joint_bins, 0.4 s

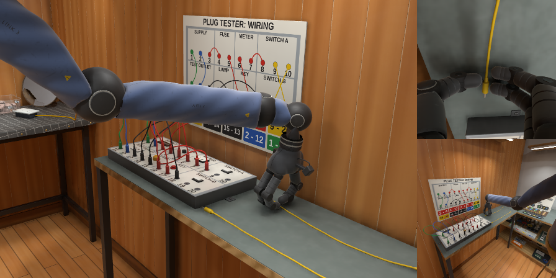R joints 44 -2 8 42 34 -90 135, 965 -276 6, -8 13 -99, -99 -12 6, 13, tips 0 -19 158, 15 17 160, -15 17 160. Torso joints 929. Base. Camera 244 -1148 546, 47 83 -30, 87 -49 1

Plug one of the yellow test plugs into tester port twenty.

129 128 129 126 127 130 128 22 128 128 128 128 128 128 128 128 128 128 128 128 128
